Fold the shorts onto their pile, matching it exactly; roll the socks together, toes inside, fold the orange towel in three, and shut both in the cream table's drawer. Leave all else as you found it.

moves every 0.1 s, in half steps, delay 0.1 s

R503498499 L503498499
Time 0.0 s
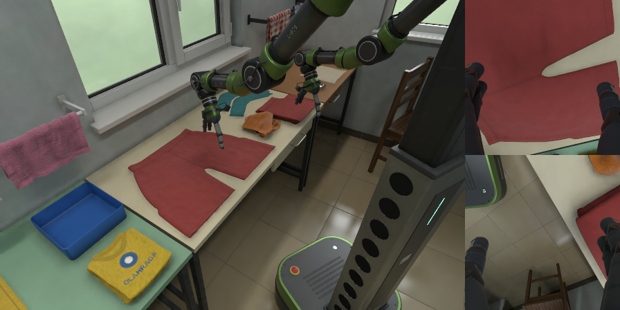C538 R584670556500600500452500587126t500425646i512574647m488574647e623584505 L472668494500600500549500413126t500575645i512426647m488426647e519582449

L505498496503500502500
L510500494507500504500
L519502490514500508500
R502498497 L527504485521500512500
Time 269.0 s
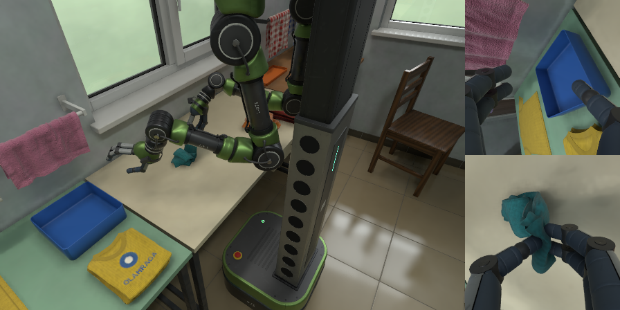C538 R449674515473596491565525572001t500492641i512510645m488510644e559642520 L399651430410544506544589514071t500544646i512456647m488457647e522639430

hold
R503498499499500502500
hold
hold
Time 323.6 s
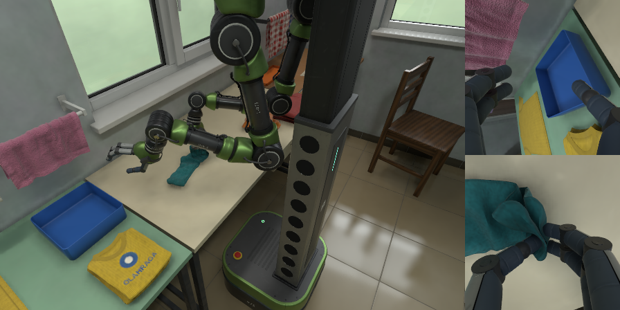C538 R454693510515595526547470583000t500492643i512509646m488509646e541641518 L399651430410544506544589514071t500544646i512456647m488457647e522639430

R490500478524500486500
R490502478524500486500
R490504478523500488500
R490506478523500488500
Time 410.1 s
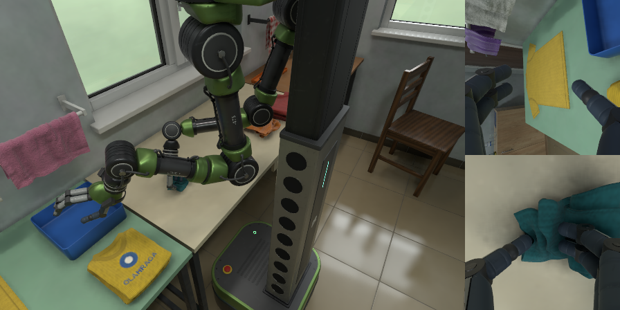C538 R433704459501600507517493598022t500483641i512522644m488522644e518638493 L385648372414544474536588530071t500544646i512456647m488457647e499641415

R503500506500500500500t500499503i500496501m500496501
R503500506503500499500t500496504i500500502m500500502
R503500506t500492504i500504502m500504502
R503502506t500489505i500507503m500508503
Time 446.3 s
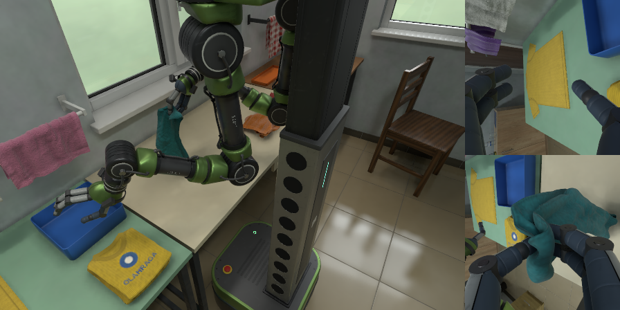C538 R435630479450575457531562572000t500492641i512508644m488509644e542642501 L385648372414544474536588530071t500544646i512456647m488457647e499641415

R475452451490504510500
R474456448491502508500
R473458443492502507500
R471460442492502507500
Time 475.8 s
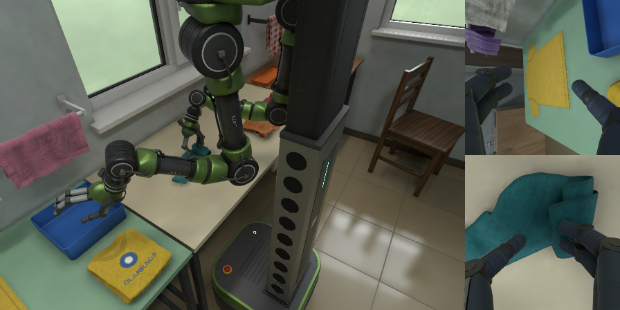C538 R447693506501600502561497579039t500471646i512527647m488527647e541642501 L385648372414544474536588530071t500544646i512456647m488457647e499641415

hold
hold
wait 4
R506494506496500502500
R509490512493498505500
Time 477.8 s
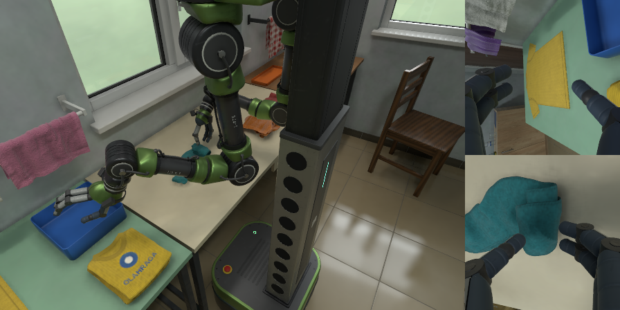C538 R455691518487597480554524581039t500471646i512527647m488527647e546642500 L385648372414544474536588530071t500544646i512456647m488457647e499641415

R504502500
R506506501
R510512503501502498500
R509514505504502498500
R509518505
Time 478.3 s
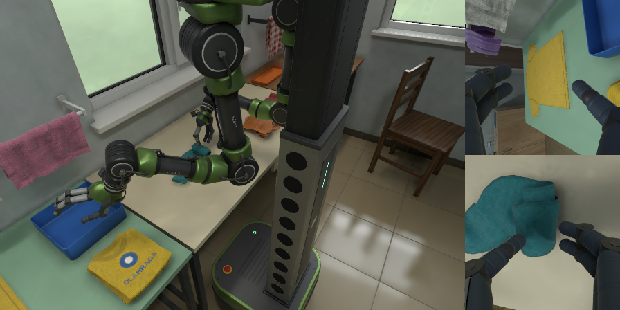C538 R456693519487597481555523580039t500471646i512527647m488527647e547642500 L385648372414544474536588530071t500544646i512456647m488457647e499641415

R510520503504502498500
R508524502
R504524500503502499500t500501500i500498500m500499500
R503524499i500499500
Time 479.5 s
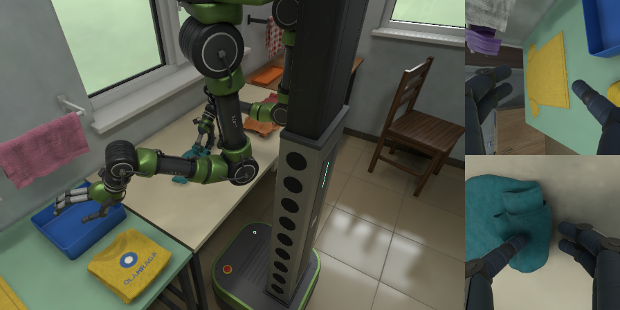C538 R457702519487598483556521580036t500473645i512526647m488526647e547642499 L385648372414544474536588530071t500544646i512456647m488457647e499641415

R501502498t500502499i500498499m500498499
R499502497497500501500t500507499i500494499m500495499
R500502496496500502500t500514496i500489497m500489497
R500502496495500504500t500515495i500488497m500488497
R500502496496500502500t500500501i500499501m500500501
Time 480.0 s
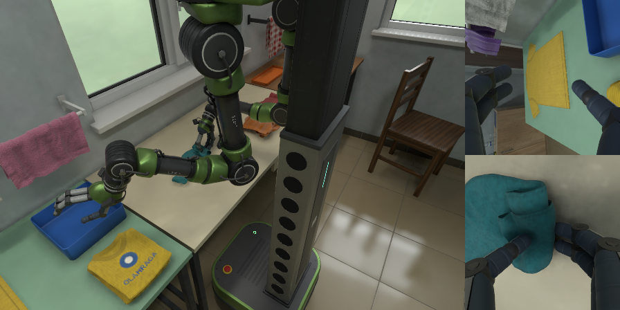C538 R456703518486597481555524580017t500483642i512518645m488517644e547642499 L385648372414544474536588530071t500544646i512456647m488457647e499641415

R500500496496500502500t500500501i500499501m500500501
R499500497495500501500t500508498i500493498m500494499
R499500497494500503500t500519492i500484494m500485495
R498500496495500504500t500521490i500482493m500482493
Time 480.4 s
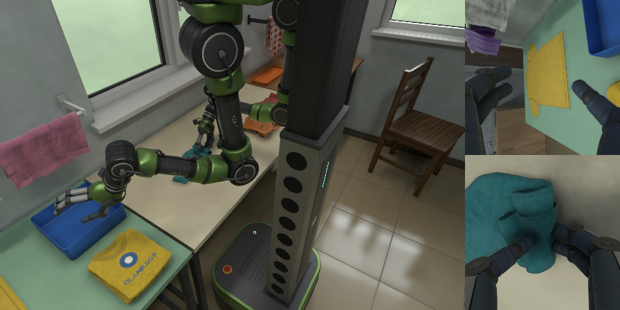C538 R456703518485596478555527579012t500486642i512515645m488515645e547642499 L385648372414544474536588530071t500544646i512456647m488457647e499641415

R499500495495500504500t500517492i500485495
R500502496495500504500m500486495
R500502496495500504500t500517493i500486495
R500500496496500502500t500517492i500486494m500485494
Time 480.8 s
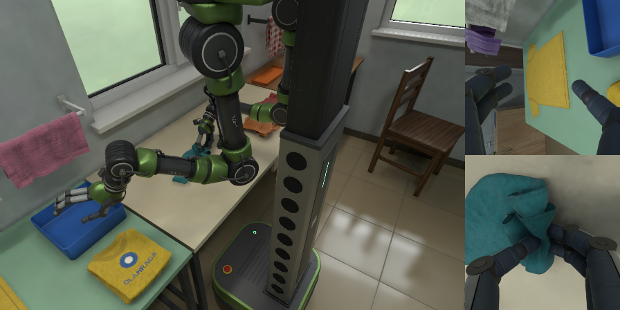C538 R455703517482595475554531578005t500490641i512511644m488512644e547642500 L385648372414544474536588530071t500544646i512456647m488457647e499641415

Ri500485494
R499500497t500518491m500484494
R499500497
Rm500484493
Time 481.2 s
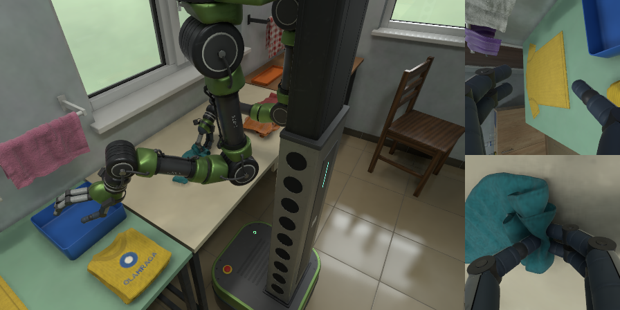C538 R455703517482595474554532578004t500490642i512511644m488512645e547642500 L385648372414544474536588530071t500544646i512456647m488457647e499641415

Rt500519490i500484493
R501500498m500484493
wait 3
R501496498
R501492498503498499500
R499486497504498498500
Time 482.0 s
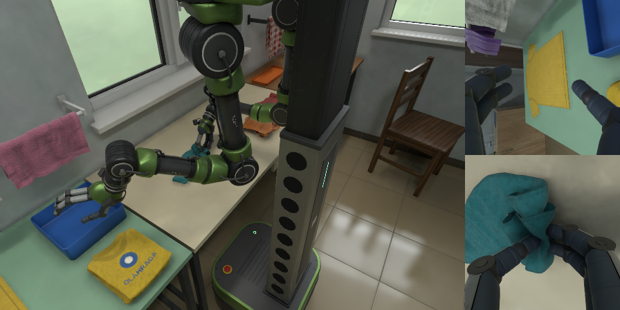C538 R455702516482595474554531578004t500490642i512510644m488512645e547642500 L385648372414544474536588530071t500544646i512456647m488457647e499641415

R499482497506498497500
R498480496507498495500
R498480496508498493500
R496480495511498493500
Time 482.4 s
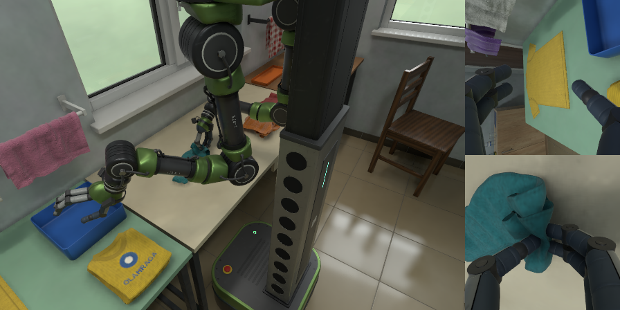C538 R455699516485596478554527580004t500490642i512510644m488512645e547642500 L385648372414544474536588530071t500544646i512456647m488457647e499641415

R497480494517498491500
R496482491521496487500
R494484487522496485500
R492484486523498483500
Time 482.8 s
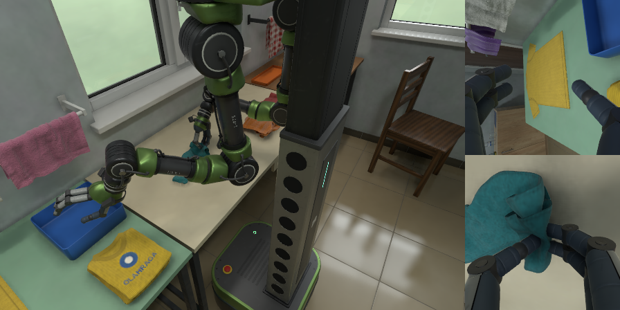C538 R453696515493599490554512583004t500490642i512511645m488512645e546642500 L385648372414544474536588530071t500544646i512456647m488457647e499641415

R493486484525498484500
R493488484525498484500
R491490483525498484500
R489492482525498484500
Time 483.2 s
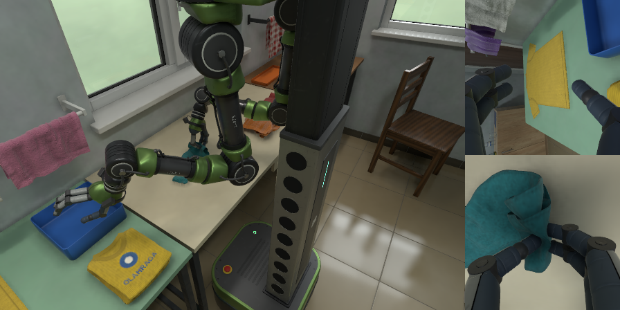C538 R452694513502600504553496585004t500490642i512511645m488512645e544642501 L385648372414544474536588530071t500544646i512456647m488457647e499641415

R489494482525498484500m500483492
R490496481524496486500
R492496482524496486500
R492498482525498484500
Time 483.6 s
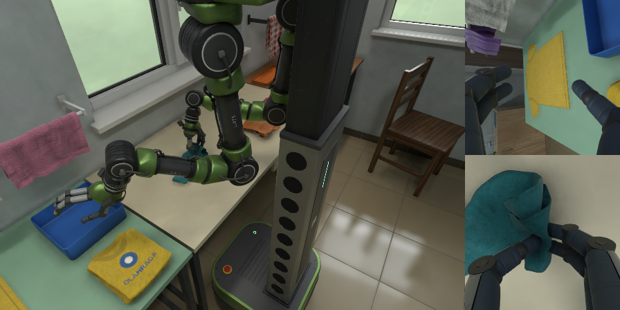C538 R450693509513597521550475583004t500491642i512511645m488512645e537642501 L385648372414544474536588530071t500544646i512456647m488457647e499641415

R490498481527498485500
R490502481527498485500
R492504482524496486500t500518491
R492504482524498486500
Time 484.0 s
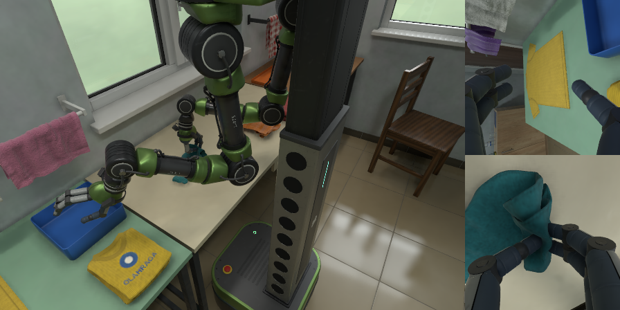C538 R448693506521590537545457578003t500491641i512511645m488512645e531641500 L385648372414544474536588530071t500544646i512456647m488457647e499641415

R492506482524498486500
R490506481527496485500i500483492
R493508480527496485500
R493510480526496487500
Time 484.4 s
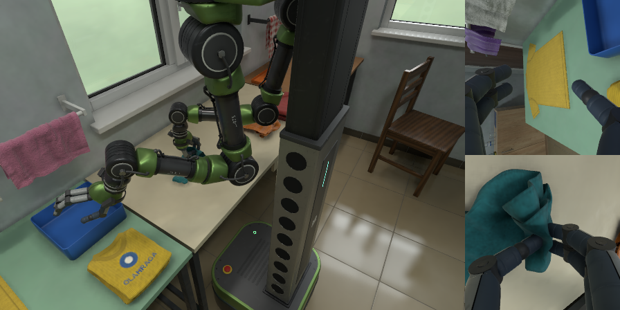C538 R447694504528582550540443572003t500492641i512511645m488513646e525640498 L385648372414544474536588530071t500544646i512456647m488457647e499641415

R495512481524496486500m500482492
R496512484520496489500
R495512485518496492500
R497510489513496494500
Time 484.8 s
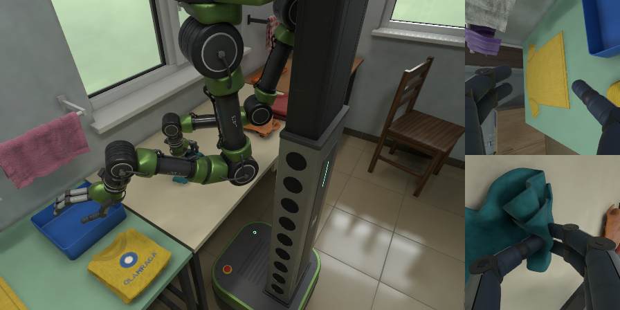C538 R446696501533571562533430563003t500492641i512511645m488513646e518638495 L385648372414544474536588530071t500544646i512456647m488457647e499641415

R500508493509496496500
R500504496
hold
R503498499500500500500i500482492
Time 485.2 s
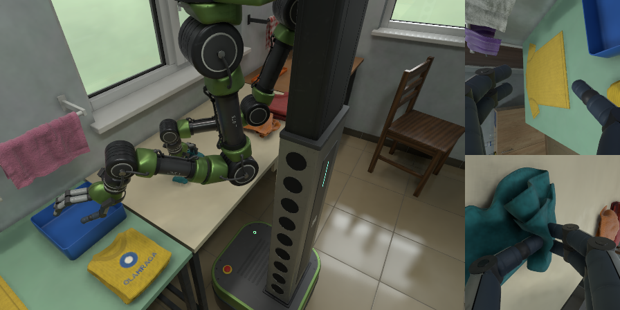C538 R445698499533567566530426560003t500492641i512512646m488513646e515637493 L385648372414544474536588530071t500544646i512456647m488457647e499641415

hold
hold
R502500501
Rm500481491
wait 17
R502502501
R503504499
R501506498499500502500
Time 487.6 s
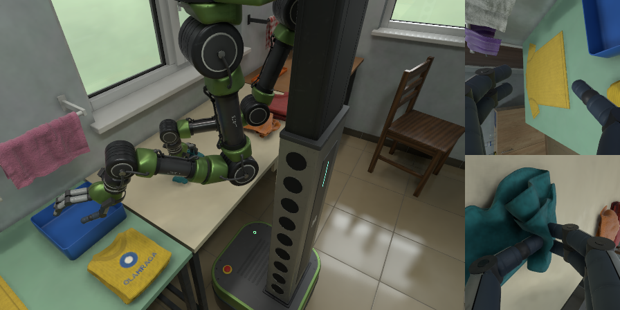C538 R445698499533567566530426560003t500492641i512512646m488513646e515637493 L385648372414544474536588530071t500544646i512456647m488457647e499641415

R501506498496500502500
R503502499494500503500t500516492i500483492m500482492
R504498500490500506500t500514494i500485493m500484493
R504494500487500506500t500511495i500487494m500486494
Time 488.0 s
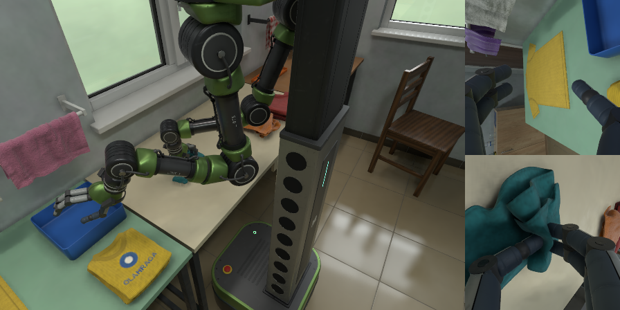C538 R445699499532569565531428562003t500492641i512512646m488513646e516637493 L385648372414544474536588530071t500544646i512456647m488457647e499641415

R503492499487500506500t500510496i500489495m500488495
R503494499490500506500t500506498i500492496m500491496
R501496498493500505500t500497502i500500499m500499499
R501498498494500503500t500491503i500505500m500504500
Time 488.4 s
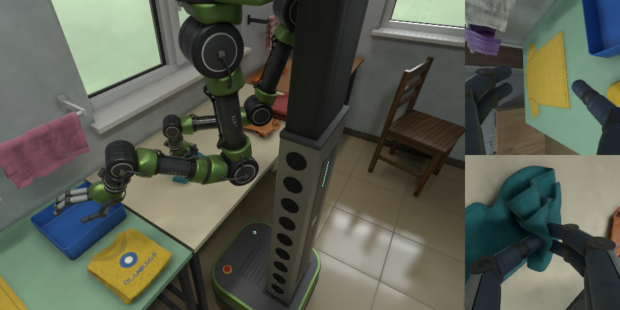C538 R445698499529575559534434567005t500490643i512512646m488513646e519638495 L385648372414544474536588530071t500544646i512456647m488457647e499641415

R501500498494500503500t500489503i500507501m500506501
R501500498495500501500t500489502i500508501m500508501
R502500497494500503500t500493501
R500500496491500504500i500504500
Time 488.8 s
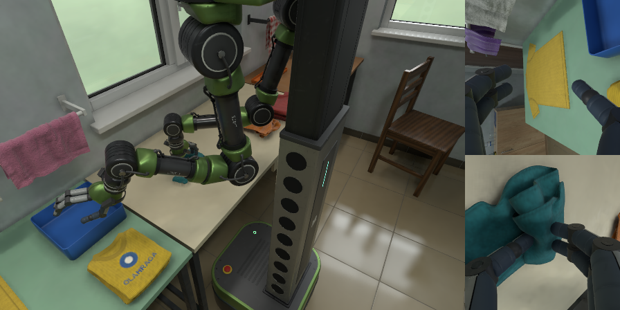C538 R445698498528577556535437569023t500479645i512519646m488519647e520638495 L385648372414544474536588530071t500544646i512456647m488457647e499641415

R500498496487500506500t500497500i500504500m500504500
R500498496483500509500
R500498496483500509500t500496500i500504500m500504500
R500498496483500509500i500503500m500503500
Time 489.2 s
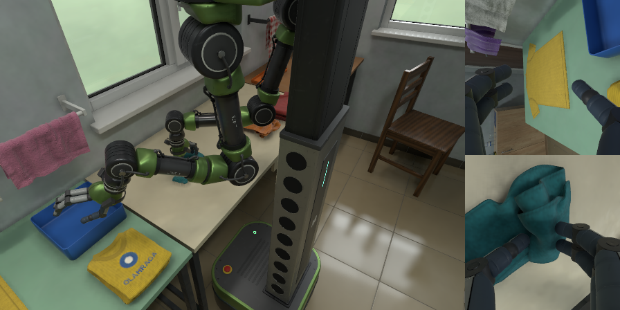C538 R444699497524584549538446575031t500475646i512524646m488524647e523639497 L385648372414544474536588530071t500544646i512456647m488457647e499641415

R499498495483500509500t500496500i500504500m500504500
R499498495483500509500t500497500
R500498496482500508500
R499496497478500510500
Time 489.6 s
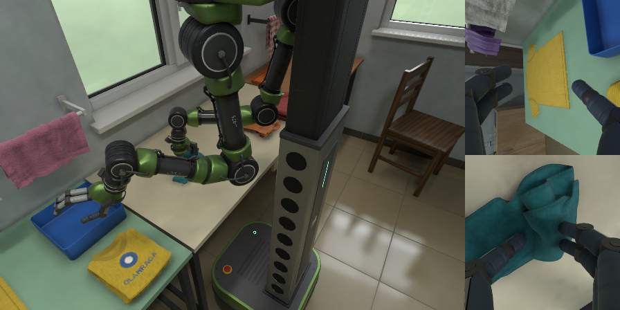C538 R444698496520590539540456580039t500471646i512527647m488527647e525640498 L385648372414544474536588530071t500544646i512456647m488457647e499641415

R501496498476500514500i500501500m500501500
R500496500473500515500
R503496499473500515500
R502494501474500513500
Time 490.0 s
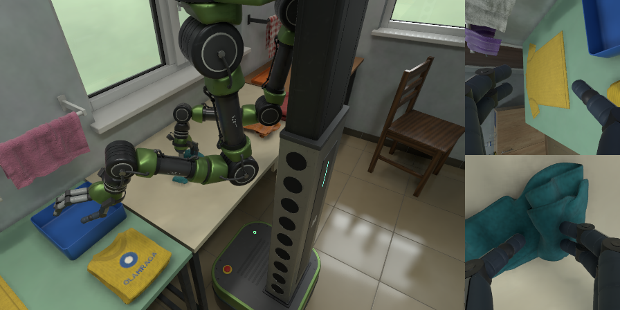C538 R443698495512596524543473586040t500471646i512528647m488528647e530641500 L385648372414544474536588530071t500544646i512456647m488457647e499641415

R503490502478500510500
R503484502481500510500
R502480501486500508500
R503478502487500506500
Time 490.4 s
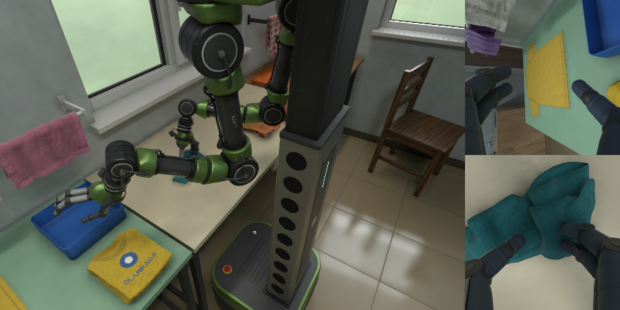C538 R443696495506599513544486588040t500471646i512528647m488528647e533642501 L385648372414544474536588530071t500544646i512456647m488457647e499641415

R503476502487500506500
R503478502488500505500
R502480501490500506500
R502484501493500505500
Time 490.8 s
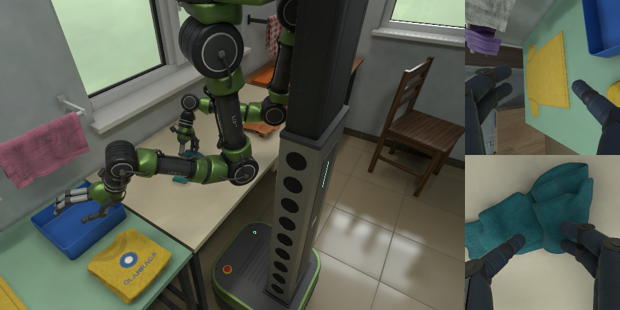C538 R443692495503600505545494589040t500471646i512528647m488528647e535642501 L385648372414544474536588530071t500544646i512456647m488457647e499641415

R502488501494500503500
hold
hold
R503498499
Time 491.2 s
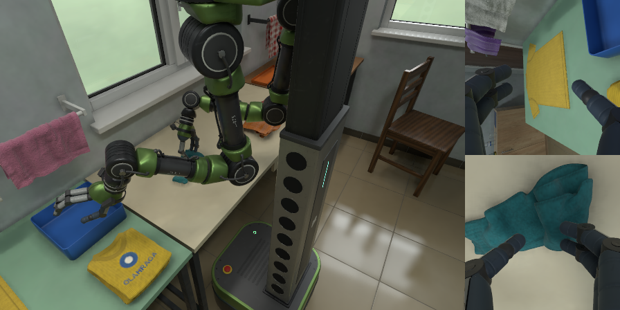C538 R443690495501600502545498589040t500471646i512528647m488528647e536642501 L385648372414544474536588530071t500544646i512456647m488457647e499641415

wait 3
R506494506496500502500
R508490514494500503500t500499500i500501500
R513486521490500506500
R515486527484500507500
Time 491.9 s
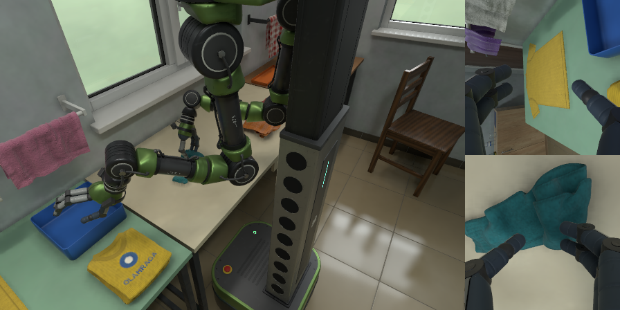C538 R444690496500600500545500589040t500471646i512528647m488528647e537642501 L385648372414544474536588530071t500544646i512456647m488457647e499641415

R518488533481500510500
R519492539480500511500
R522500538481502510500
R521504535483500509500
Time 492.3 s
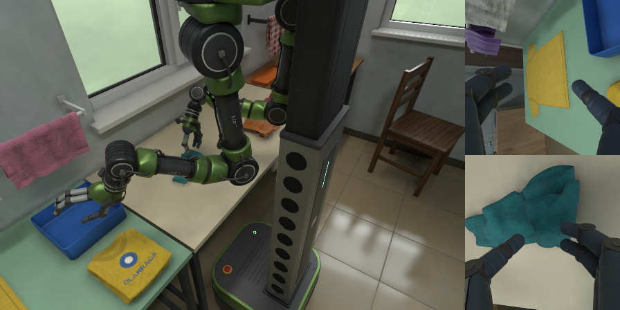C538 R446688501494599489544513589041t500470646i512529647m488528647e541642502 L385648372414544474536588530071t500544646i512456647m488457647e499641415

R516508528487500506500
R511508520490500506500
R507504511
hold
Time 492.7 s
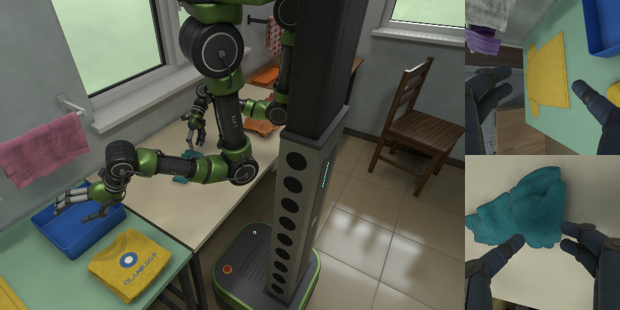C538 R449689507489597480544523587041t500470646i512529647m488528647e543642502 L385648372414544474536588530071t500544646i512456647m488457647e499641415

hold
hold
R503502502t500499500m500501500
R504508505499500502500t500498500i500502500m500502500
R506514506497500501500
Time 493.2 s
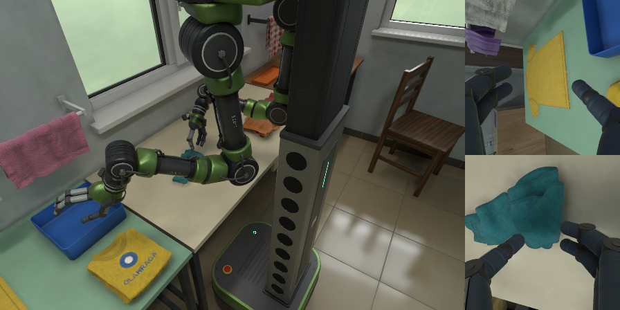C538 R449689507489597479544524587042t500470646i512529647m488528647e543642502 L385648372414544474536588530071t500544646i512456647m488457647e499641415

R505516507497500501500t500498500i500503500m500503500
R505520507497500501500i500502500
R505522507496500502500i500501500
R504524505
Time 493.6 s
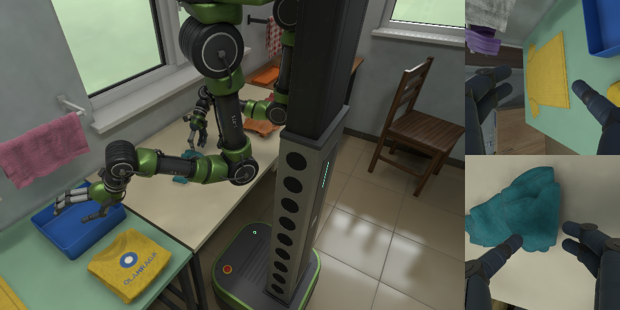C538 R450692509489597477544526586046t500468646i512531647m488531647e543642502 L385648372414544474536588530071t500544646i512456647m488457647e499641415

R503524502
R503526499499500502500
R503526499i500499500m500499500
R503524499
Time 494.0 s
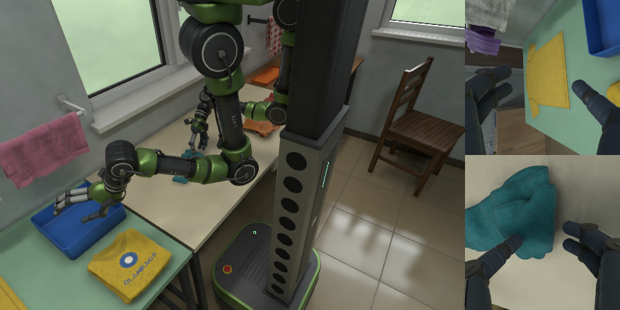C538 R450697509487596475543528586047t500468646i512531647m488531647e543642502 L385648372414544474536588530071t500544646i512456647m488457647e499641415

R501520498t500501500
R501516498
R501512498
R501508498
